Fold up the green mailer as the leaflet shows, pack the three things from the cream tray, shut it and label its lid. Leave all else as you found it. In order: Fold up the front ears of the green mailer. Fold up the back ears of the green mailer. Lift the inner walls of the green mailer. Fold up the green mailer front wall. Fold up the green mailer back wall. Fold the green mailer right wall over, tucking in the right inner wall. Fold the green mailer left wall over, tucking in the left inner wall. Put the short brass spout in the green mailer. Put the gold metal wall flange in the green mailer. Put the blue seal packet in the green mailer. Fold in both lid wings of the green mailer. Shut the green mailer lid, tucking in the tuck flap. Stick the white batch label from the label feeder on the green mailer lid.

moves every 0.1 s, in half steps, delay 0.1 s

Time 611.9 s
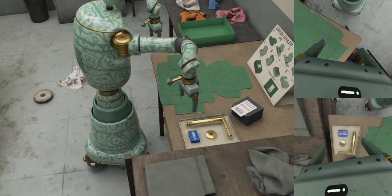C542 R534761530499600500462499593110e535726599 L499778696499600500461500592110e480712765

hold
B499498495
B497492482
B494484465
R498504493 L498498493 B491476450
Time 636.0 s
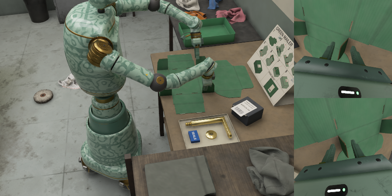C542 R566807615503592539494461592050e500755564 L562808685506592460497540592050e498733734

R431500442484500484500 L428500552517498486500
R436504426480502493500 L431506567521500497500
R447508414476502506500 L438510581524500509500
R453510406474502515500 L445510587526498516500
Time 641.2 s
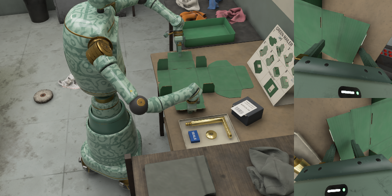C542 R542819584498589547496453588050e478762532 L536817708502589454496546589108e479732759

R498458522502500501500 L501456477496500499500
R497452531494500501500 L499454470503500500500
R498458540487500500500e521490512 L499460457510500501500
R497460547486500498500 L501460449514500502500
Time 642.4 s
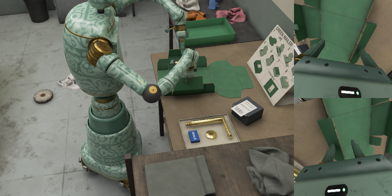C542 R541790619498591541497459591050e493754542 L538789673502591458496542591108e490717749

R500496484 L497496516
R502508410 L495508590
R503526378 L494528623
R505526382498498499510 L495528621501500498460
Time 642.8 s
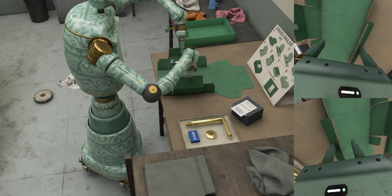C542 R541791613499591542496458591050e493753542 L538789679502591458496542590108e490716749

R506486406494496498500 L500490597509500495460
R502454444492486494500 L503462562518498484460
R487460497493464486500e506488499 L502472523529492462468
R475482539497448479500 L499496492533490444500
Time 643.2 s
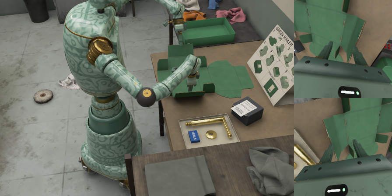C542 R542788596499592538488462592060e487750531 L538787696510593466498535594048e480717759

R469496562499440476500 L493508474533490436500e500504500
R468498567499438476500 L487512469531492435500e511536493
R465500567501438474500 L474518468525490435500
R465500570501436474500 L459524468521490434500
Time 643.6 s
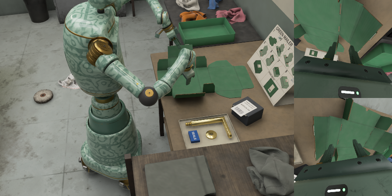C542 R536787609499593537445469577060e489753536 L536789691552585489502512599040e479717760

R465506573502438476500 L442532470514490436500
R466512576505440475500 L431534471510492438500
R467520577506446477500 L422538472507492441500e486654454
R467524577508452478500 L425534474508492447500e458656457
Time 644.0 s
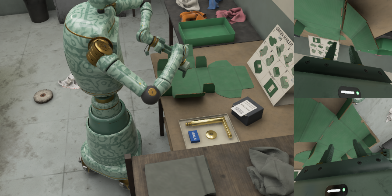C542 R528789626499592539410482540060e491760547 L521797684586551501498502600040e482745751

R469526578509454479500 L450522485507494467500e458604473
R469528578509454479500 Le479540491
R470530577509454479500
R472528571508458481500e485540552
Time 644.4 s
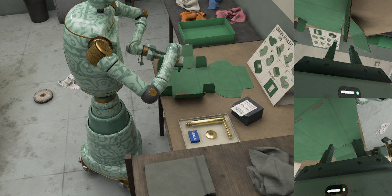C542 R522794640499590544401493511060e490766555 L515799682593537504495500600040e477758748

R483516543505476488500 L500500500
R493504515503492497500
L498500499
hold
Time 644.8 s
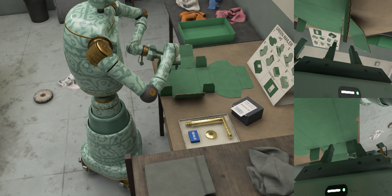C542 R519797648498588547400500496060e488772562 L515799682593537504495500600040e477759748

L496506499499500502488
L487534494499500507500e484522497
L478562489499500510500
L473576488500500513500
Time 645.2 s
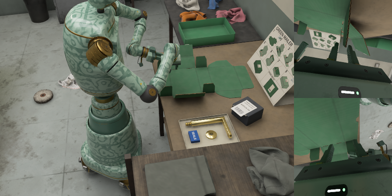C542 R519797648498588547400500496060e488772562 L513804681591540504495500600028e476760747

R500500500 L476568488500500513472
L485542493
hold
hold
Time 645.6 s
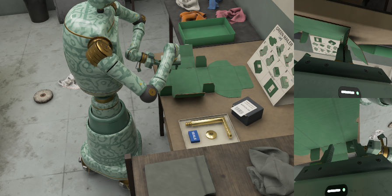C542 R519797648498588547400500496060e488772562 L511813679590544504495500600002e473766745

L493520499498500509500
L497516500496500523500e515484504
L504514501495498543500e527464512
L517508501495498566500e539436519
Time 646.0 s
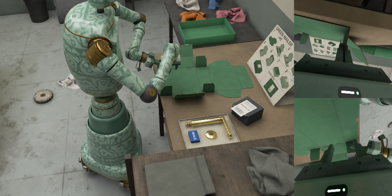C542 R519797648498588547400500496060e488772562 L511813679587550504495500600002e474765745

L524504502495500581500e547414518
L531504503494500589500e551406511
L534506503494498594500
L536508504495498597500
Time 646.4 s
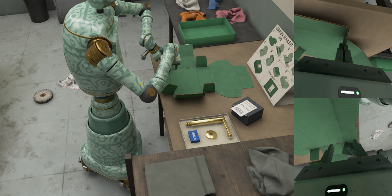C542 R519797648498588547400500496060e488772562 L516812680547588502496499600003e483750748

L536512501494498594500
L533518501494498589500
R502504504 L528522500495498581500
R502534517 L525524498495498571500
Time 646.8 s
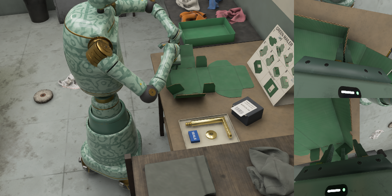C542 R520797648498589547400500496060e488772562 L523813680481598500496499600002e493739740

R502566533500500500476 L519524495495498559500
R501576537 L511518496496500536500
R499568536
R497550526 L501508498
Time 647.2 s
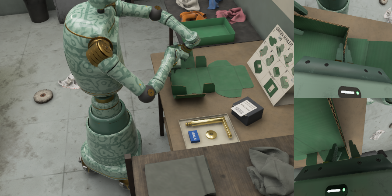C542 R520810654498588547400499496036e485776568 L526816680446584499496499600002e501743721

R499532517501500498464 L501506498498498496500
R502516507
hold
R497506500499500502500 L500506497
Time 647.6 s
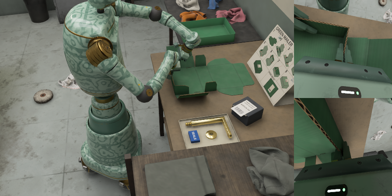C542 R520815657499588547400502495004e483779571 L526816680445584498495499600002e501743719

L500506497497500495520
hold
hold
hold
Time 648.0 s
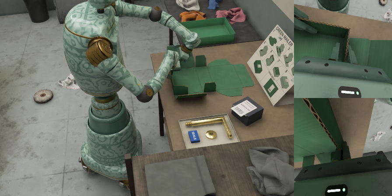C542 R520815657499588547400502494003e483779571 L526817680446584498496500600022e501744719

L502496501499500494500
R500508500 L506474502502500478500
R500510500 L509444502503498456500
R498514499 L513424503501504443540
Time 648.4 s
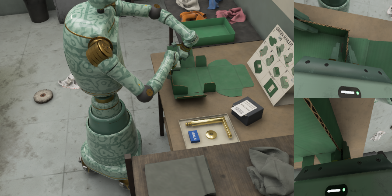C542 R520815658499588547400502494002e483779571 L527814680456590498496500600022e501742723

R498518499 L520422504499514442540
L536436501498532452540
L553458502497556469538
L566476505498574480500
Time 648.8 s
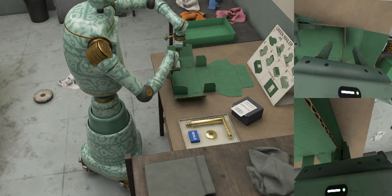C542 R520815658499588547400502494002e483779571 L532799681492600500512501599080e497731738

L571482505500580484500
R498520499 L569486505502578486500
L567492507502574488500
L566500505503568490500
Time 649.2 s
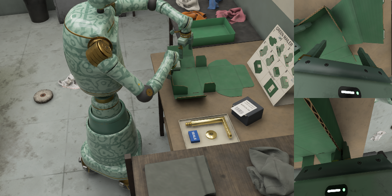C542 R520815658499588547400502494002e483779572 L547796682504600501563497578100e498733735

L563506506505564491500
L560510506508562491500
L560512506508560491500
L561514504506560492500
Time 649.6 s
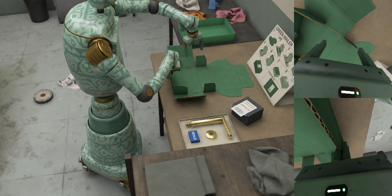C542 R520815658499588547400502494002e483779571 L560797683511599502591490541100e500736730

L560514506506560492500
L547512506505546494500
L524506502504524495500
hold
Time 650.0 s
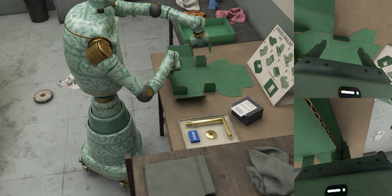C542 R520815658499588547400502494002e483779572 L571799684515599501599485505100e502738723

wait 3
L502502501
hold
L503502500
hold
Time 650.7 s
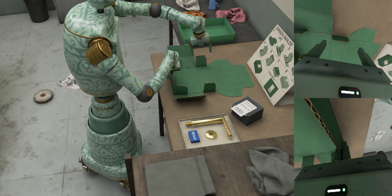C542 R520815658499588547400502494002e483779571 L571799684516599501599484504100e502738722

hold
hold
L499540504499498502500
L498578506499498504500
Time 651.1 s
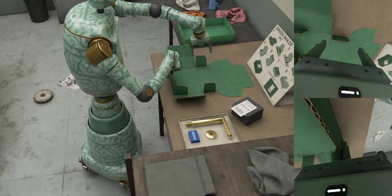C542 R520815658499588547400502494002e483779571 L571800684516599501599484505100e502738722

L498596506499498504500
L498586506499496504500
L489556504
L483522502500500500489
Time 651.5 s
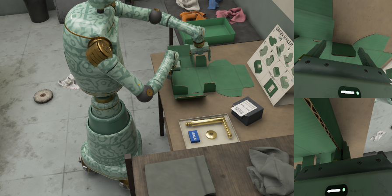C542 R520815658499588547400502494002e483779571 L570818685512599501599488507100e501746717

L483492502500500497500
L486478504501500496500
L480470502
L473466501501500498500
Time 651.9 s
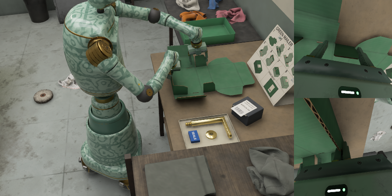C542 R520815658499588547400502494002e483779571 L567816686515599501599485507090e499747722

L463468501
L456470500501500506500
L447474498500502513500
L444478495499502517500
